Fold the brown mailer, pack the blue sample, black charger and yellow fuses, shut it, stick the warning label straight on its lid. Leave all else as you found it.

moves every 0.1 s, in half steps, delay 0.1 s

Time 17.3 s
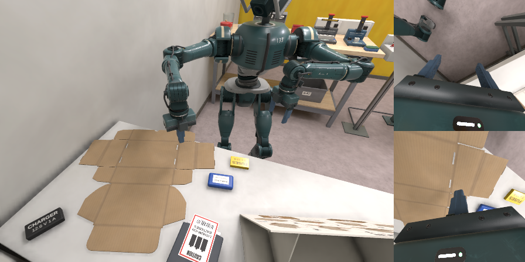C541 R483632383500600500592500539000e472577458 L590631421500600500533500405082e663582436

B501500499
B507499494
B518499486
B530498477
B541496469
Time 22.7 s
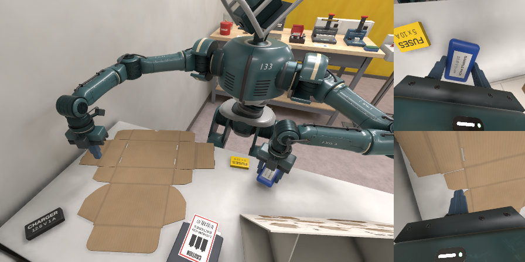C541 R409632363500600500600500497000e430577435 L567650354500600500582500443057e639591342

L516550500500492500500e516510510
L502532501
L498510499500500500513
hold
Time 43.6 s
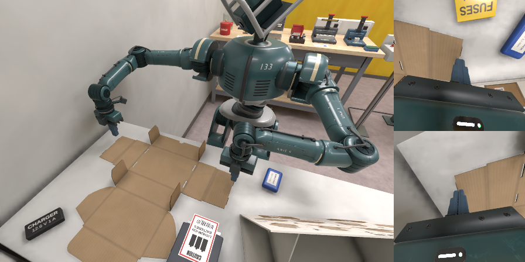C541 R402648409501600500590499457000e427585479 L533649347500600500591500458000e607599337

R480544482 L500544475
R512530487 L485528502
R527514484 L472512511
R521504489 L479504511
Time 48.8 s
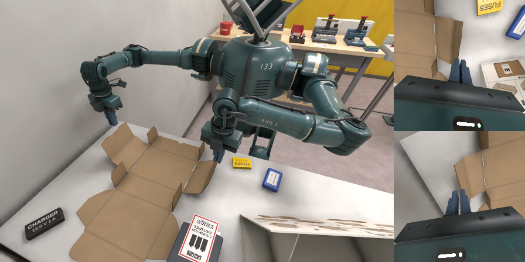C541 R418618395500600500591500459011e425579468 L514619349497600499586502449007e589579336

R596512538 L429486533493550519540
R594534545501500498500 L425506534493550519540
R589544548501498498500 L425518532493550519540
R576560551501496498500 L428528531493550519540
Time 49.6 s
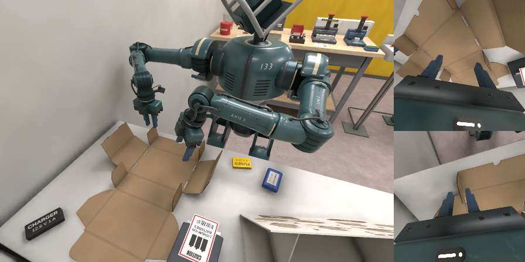C541 R448638412499600500592501462028e428581484 L484624362469595501526510404079e572583342

R504550507 L437550527493550519500
R500524500 L440550525492550521500
R500508500 L440552525492550521500
L442556524493548519500
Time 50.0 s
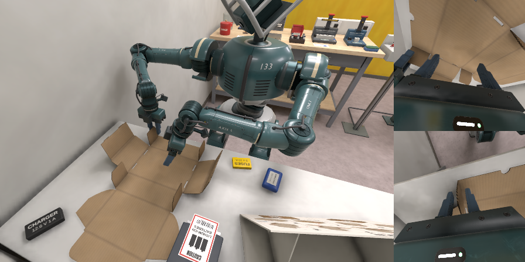C541 R449647414500600500593500463028e429582486 L470635368459590510488506401090e566592346

L446562523494544515500
L455578521497526510500e470538534
R500500500500500500472 L463588515e474538535
L480570507499500502500
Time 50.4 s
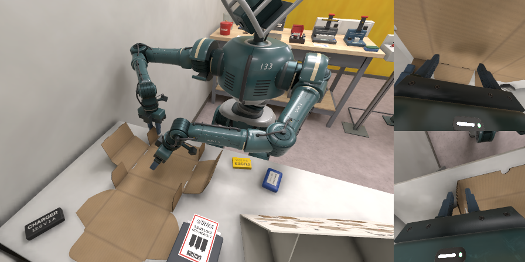C541 R449647414500600500593500463028e429582486 L459650373454587519462500407090e559600353

L493540502
L500524500
L502526501
L502528499
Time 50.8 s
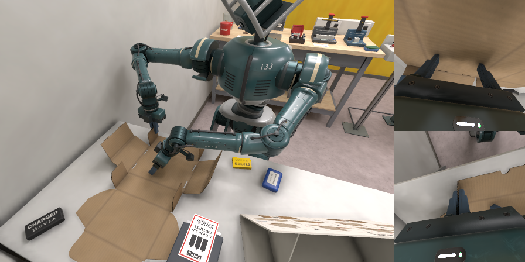C541 R449647414499600500593501463003e429583486 L457656374453586519462500407090e557604356

hold
hold
R494486482501500498506
R486472465
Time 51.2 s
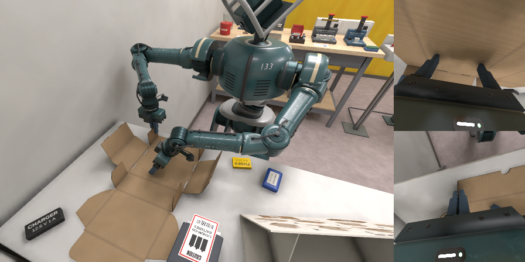C541 R449647414499600501593501463002e429583485 L457656374452586519462500407090e558605356

R480466449
R480466443491502502506
R479472439
R478478436
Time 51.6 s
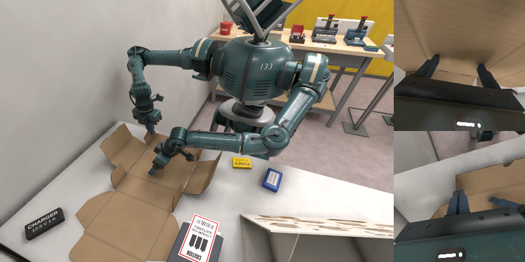C541 R446643407501600505593501463003e427583478 L457656373452586518463499407090e558605356

R478492436
R479502439
R478514441
R478522442
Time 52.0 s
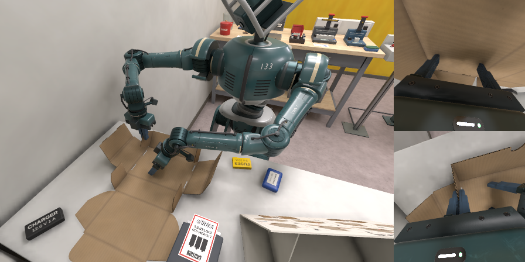C541 R442641396500600503593501463003e425584468 L457656373452586518463499407090e558605356

R480532449e500504463
R484532459
R496512484
R507490512
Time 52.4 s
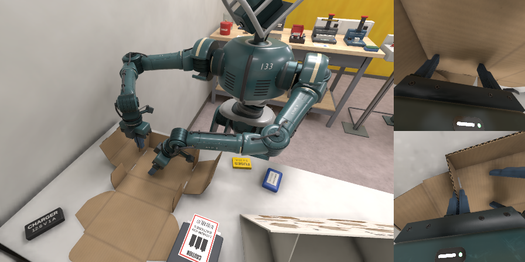C541 R439645388500600502593500463003e425585461 L457656373452585520461500408090e558605356

R516478535
R519476546501500498525
R515486531
R503494511502502499500
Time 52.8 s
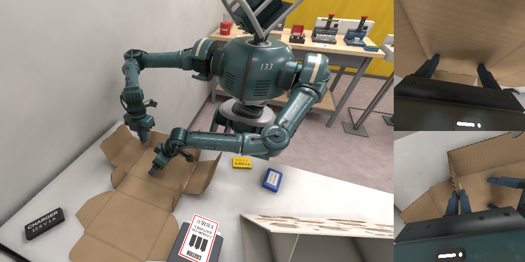C541 R442641395500600499593500463011e425584468 L457656373452586519461499408090e558605356

hold
R498502499
hold
R498496499
R497458495
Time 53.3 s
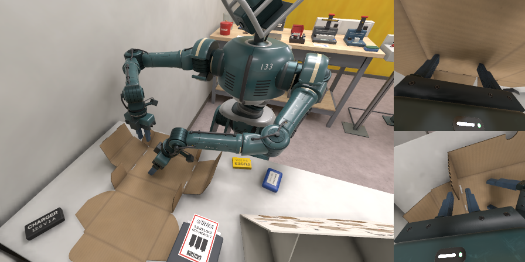C541 R442641396500600500593500462029e425584469 L457656373452586519461499408090e558605356

R491424485
R479434453
R467466423
R461492405
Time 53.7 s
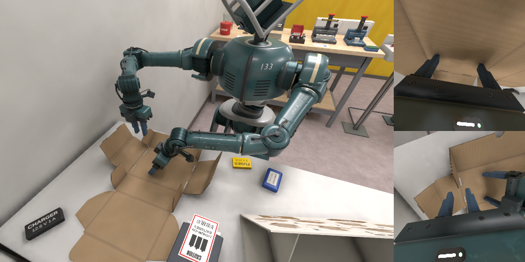C541 R440629391500600500593500462029e425581465 L457656373452586519461499408090e558605356

R458506402e507494409
R458518402
R458524402
R459530404
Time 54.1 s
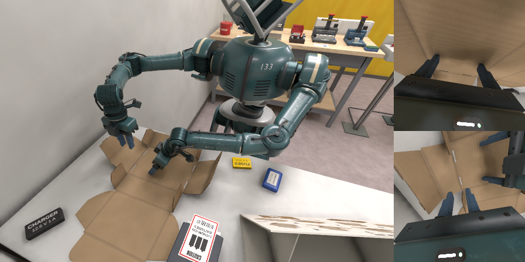C541 R432629371501600500593500462029e427581445 L457656373452586519462499408090e558605356

R460536409
R469558430
R479574455
R487568478
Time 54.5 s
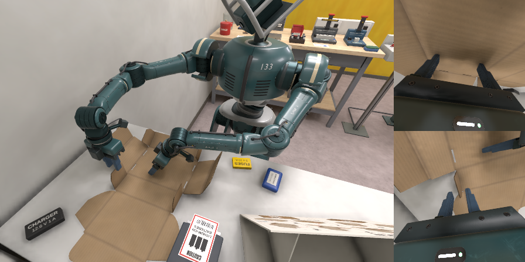C541 R425637352501600501593499462029e434584426 L457656373452586519462499408090e558605356

R492548492
R496526499
R498510499499500502500
hold
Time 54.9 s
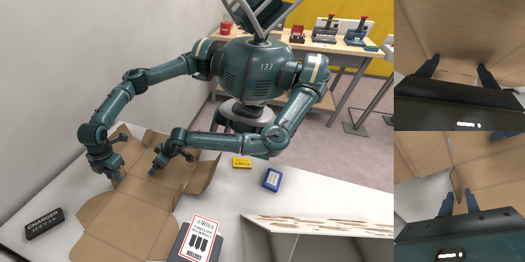C541 R424647350501600500593500462029e436589423 L457656373452586519462499408090e558605356

R498502499
hold
R498502499500500500496
hold
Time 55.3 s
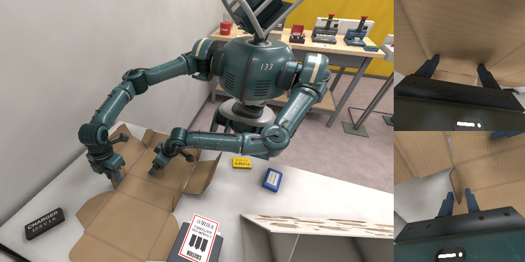C541 R424647350500600500593500462028e436589424 L457656373452586519462499408090e558605356

R498502499500500500496
hold
R498502499500500500496
hold
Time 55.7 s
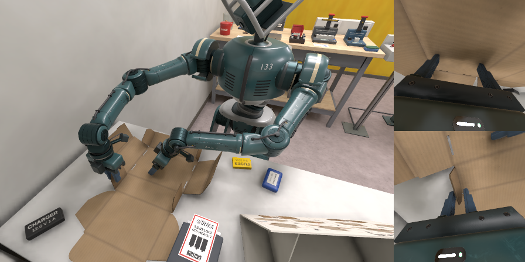C541 R424647350499600500593500462017e436589424 L457656373452586519462499408090e558605356

R498502499501500498496
hold
R498502499500500500497
hold
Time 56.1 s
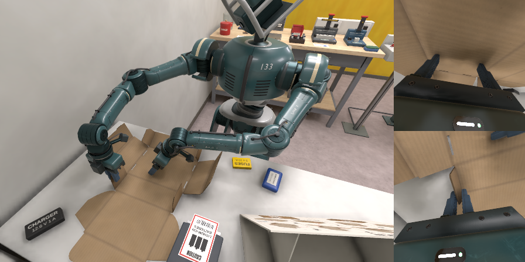C541 R424647350500600500593500462009e436589423 L457656373452586519462499408090e558605356

R498502499500500500497
hold
R498502499500500500497
hold
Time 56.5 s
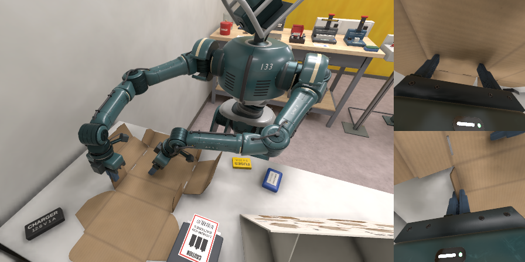C541 R424647349500600500593500463003e436589424 L457656373452586519462499408090e558605356

R496502501
R496502501500502500506
hold
hold
hold
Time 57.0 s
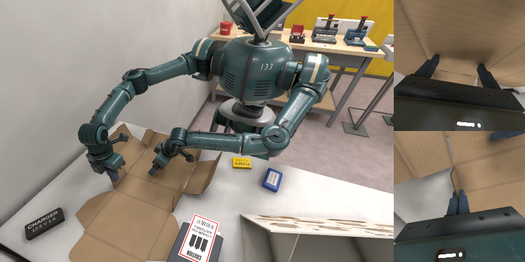C541 R424647350501600500593499463003e436589424 L457656373452586519462499408090e558605356

hold
R504488518e488486515
R510474534
R517468546502500501506
R520470549
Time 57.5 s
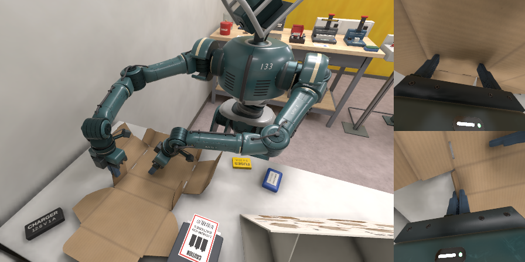C541 R425644354499600498593501463003e433587428 L457656374453586520460500408090e558605356

R524478552
R525488554503500495500
R527500555
R527510555
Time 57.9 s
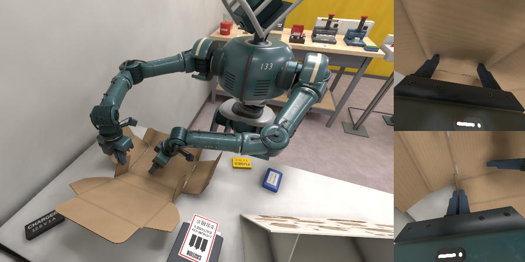C541 R429640364498600498592501462003e429586439 L457656375453586520460500408090e557605356

R527520555 L503528495
R526530552
R523542547
R518546540
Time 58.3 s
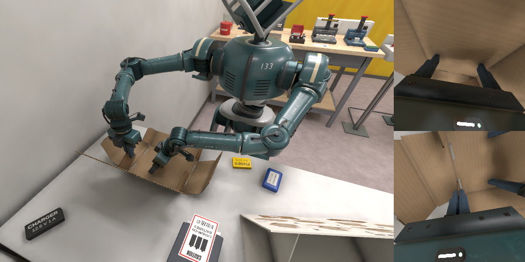C541 R433643374498600498592501462003e426586449 L457656375453586520460500408090e557605356

R514536526
R507522512
hold
hold
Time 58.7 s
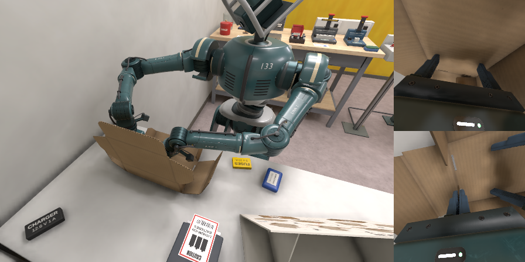C541 R435647379499600498592500461003e426588454 L457656375452586520460500408090e557605356

R506524508
R507534514 L506520493500494494518
R507532512 L521486489497494489500
L540446482494496482500
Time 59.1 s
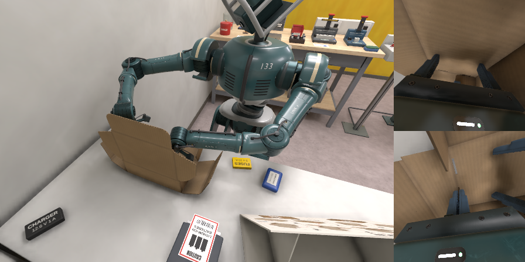C541 R435650380499600498592500462003e426589455 L458656375454586520460500408096e557605356

L554416477492496477500
L568418479488498468500e505424474
Re500494494 L578426479486498465500e510422476
L585434485487500463500e513432481
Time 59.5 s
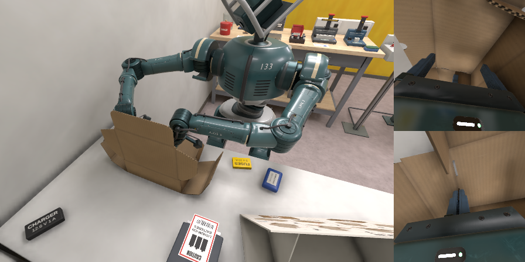C541 R436651381499600499592500462003e426589455 L470640370470595512462499407108e560594351

L592452504487500463500
L597470526488500466500
L598490536489500472500
L592508537491500479500
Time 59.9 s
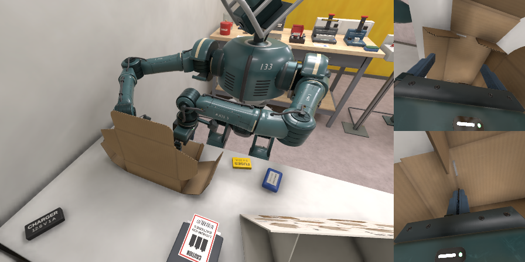C541 R436651381499600499592500462003e426588455 L490631372493600503462500407108e563583347

L560536514497498487500
L522554487
L496538468
L485508461
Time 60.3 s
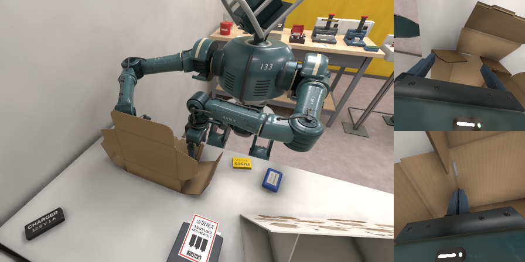C541 R436651381499600499592500462003e426588455 L500639374500600500462500407108e568585344

L481494456
L481494456
L479500453
L481506456498500501485
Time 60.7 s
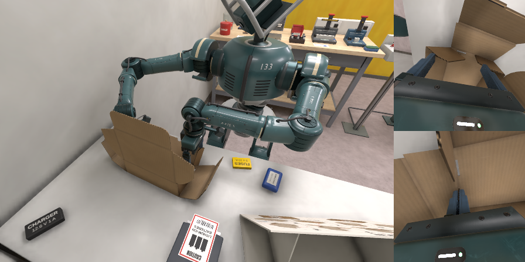C541 R436651381500600499592500461003e426588455 L496637365501600501463501407108e568585344

L484514465
L489520472496500501480
L494526482
R502508501502496499510 L497532489e500504500
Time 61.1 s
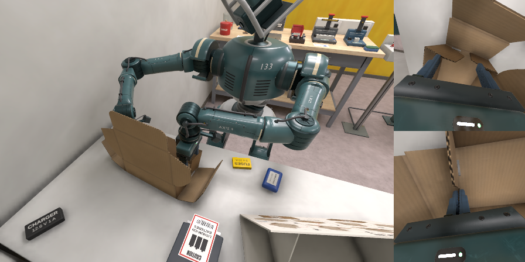C541 R436651381500600499592500461003e426588455 L493637359500600502462502407082e566585345

R500506500502498499507 L500534494
R501502498502498499514 L501536496
R499494496500498500500
R499492498 L502536499494500500490
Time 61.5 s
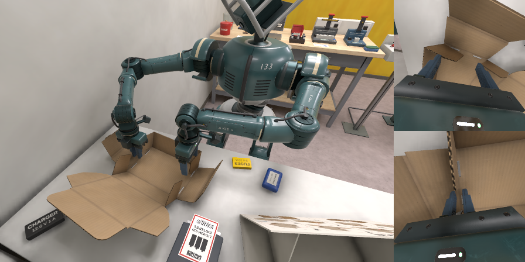C541 R436651381500600500593500462018e426588454 L492637358501600503462503407082e566584345

L501536498
L498536499
L500534500494500500497
L501534502
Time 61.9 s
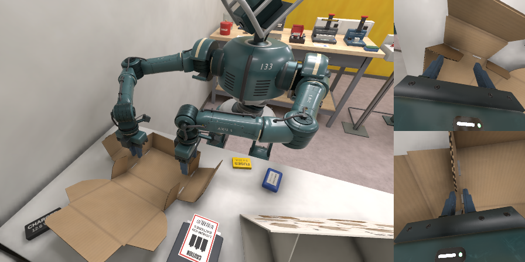C541 R436650381500600500593500463018e426588455 L492638358501600502462503407068e565584346

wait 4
R499502498
hold
R499502498
hold
R499502498
R499502498500502500508
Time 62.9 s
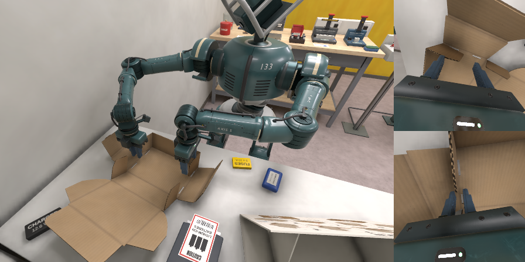C541 R436650380500600500593500463018e426588454 L492638358501600502462502407068e565584346

R498500499500514500500
R499498502500524500500
R506496516500518500500
R514494533
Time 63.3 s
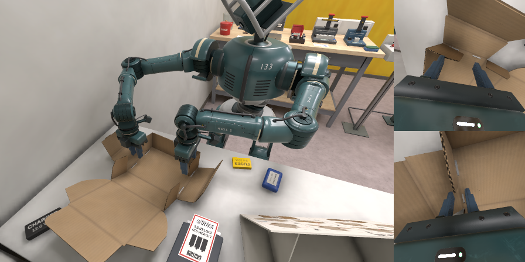C541 R436650381500600500588500453026e426588455 L492638357501600502462502407068e565584346

R520492541501502498500
R521492537
R513496522
hold
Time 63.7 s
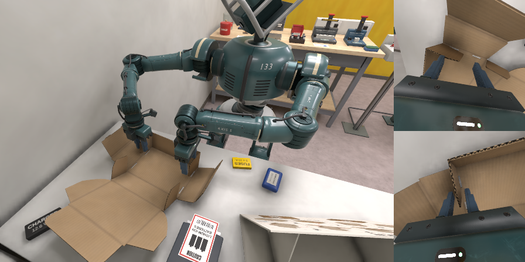C541 R440648389500600500587500451026e425587462 L492638357501600502462502407067e565584346

hold
R498502499500500500496
hold
hold
R499502498500500500496
